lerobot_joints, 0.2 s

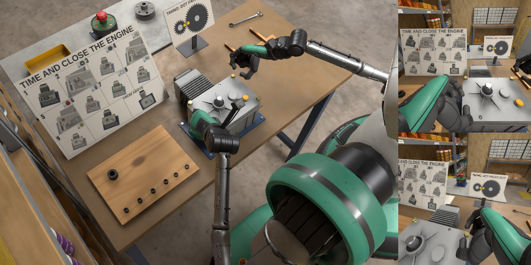R joints 18 36 -29 108 41 -55 50, 498 -93 1044, 2 57 -82, 100 -5 0, 12, tips 17 28 107, 17 66 108, 7 44 74, -10 40 66, -22 39 59. L joints -4 35 -24 131 13 -62 72, 408 90 1044, 17 -55 -82, -95 -30 0, 11, tips 18 -29 107, 17 -65 108, 7 -43 74, -10 -40 66, -21 -39 60. Torso joints 440. Base. Camera 5 471 1926, 39 -32 -87, -63 -78 0
{"right_j1.pos": 18.2, "right_j2.pos": 35.8, "right_j3.pos": -29.2, "right_j4.pos": 107.8, "right_j5.pos": 40.7, "right_j6.pos": -54.7, "right_j7.pos": 49.7, "right_grip.pos": 12, "right_thumb_x.pos": 17.1, "right_thumb_y.pos": 28.3, "right_thumb_z.pos": 106.8, "right_index_x.pos": 17.3, "right_index_y.pos": 66.0, "right_index_z.pos": 108.2, "right_middle_x.pos": 6.6, "right_middle_y.pos": 43.7, "right_middle_z.pos": 73.9, "right_ring_x.pos": -9.9, "right_ring_y.pos": 40.2, "right_ring_z.pos": 65.7, "right_little_x.pos": -21.5, "right_little_y.pos": 38.5, "right_little_z.pos": 59.4, "left_j1.pos": -3.6, "left_j2.pos": 34.6, "left_j3.pos": -24.3, "left_j4.pos": 130.7, "left_j5.pos": 13.0, "left_j6.pos": -62.2, "left_j7.pos": 72.4, "left_grip.pos": 11, "left_thumb_x.pos": 17.6, "left_thumb_y.pos": -28.7, "left_thumb_z.pos": 106.6, "left_index_x.pos": 17.5, "left_index_y.pos": -65.3, "left_index_z.pos": 107.5, "left_middle_x.pos": 6.7, "left_middle_y.pos": -43.3, "left_middle_z.pos": 73.9, "left_ring_x.pos": -9.7, "left_ring_y.pos": -40.0, "left_ring_z.pos": 65.6, "left_little_x.pos": -20.9, "left_little_y.pos": -38.8, "left_little_z.pos": 59.9, "t1.pos": 439.6, "forward.pos": 0.0, "left.pos": 0.0, "turn_left.pos": 0.0}

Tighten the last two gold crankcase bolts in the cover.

{"right_j1.pos": 10.0, "right_j2.pos": 36.0, "right_j3.pos": -26.7, "right_j4.pos": 119.3, "right_j5.pos": 27.3, "right_j6.pos": -59.7, "right_j7.pos": 63.8, "right_grip.pos": 12, "right_thumb_x.pos": 17.1, "right_thumb_y.pos": 28.1, "right_thumb_z.pos": 107.1, "right_index_x.pos": 17.1, "right_index_y.pos": 65.7, "right_index_z.pos": 108.1, "right_middle_x.pos": 6.2, "right_middle_y.pos": 43.5, "right_middle_z.pos": 73.5, "right_ring_x.pos": -9.9, "right_ring_y.pos": 40.2, "right_ring_z.pos": 65.2, "right_little_x.pos": -21.1, "right_little_y.pos": 38.6, "right_little_z.pos": 58.7, "left_j1.pos": 1.3, "left_j2.pos": 27.8, "left_j3.pos": -25.7, "left_j4.pos": 127.5, "left_j5.pos": 5.7, "left_j6.pos": -69.2, "left_j7.pos": 76.7, "left_grip.pos": 11, "left_thumb_x.pos": 17.4, "left_thumb_y.pos": -28.6, "left_thumb_z.pos": 106.6, "left_index_x.pos": 17.2, "left_index_y.pos": -65.6, "left_index_z.pos": 108.1, "left_middle_x.pos": 6.7, "left_middle_y.pos": -44.2, "left_middle_z.pos": 73.2, "left_ring_x.pos": -9.8, "left_ring_y.pos": -39.3, "left_ring_z.pos": 64.9, "left_little_x.pos": -20.6, "left_little_y.pos": -38.7, "left_little_z.pos": 59.8, "t1.pos": 439.6, "forward.pos": 0.0, "left.pos": -0.2, "turn_left.pos": 0.0}
